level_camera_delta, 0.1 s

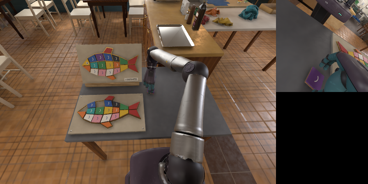R 94 665 561, 0 100 0, -17 0 -99, 60, tips 15 9 125, 23 84 126, 6 84 125, -10 40 66, -22 39 60. Base. Head -3 52. Camera 703, 0 79 62, 100 0 0

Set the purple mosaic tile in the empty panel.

R500509499500500500501t499500500i500500500m500500500r500500500l500500500 B500500500 E499500
